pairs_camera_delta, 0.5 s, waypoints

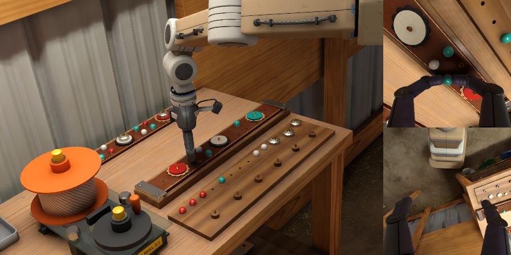R 510 -265 1189, 12 86 49, -92 28 -28, 126, tips 0 -74 146, 0 74 147. L -4 69 1274, 9 87 49, 11 48 -87, 11, tips 0 15 130, 0 -13 130. Base. Camera 717, -11 -86 -49

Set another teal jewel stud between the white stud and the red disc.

R: position x=+0 y=+0 z=+0 | L: position x=+1 y=+7 z=+3 rotation rx=+0.0 ry=-0.1 rz=+0.0 grip=-11 thumb thumb_x=+0 thumb_y=-5 thumb_z=-2 index index_x=+0 index_y=+7 index_z=-4 | base forward=+0 left=+0 turn_left=+0.0
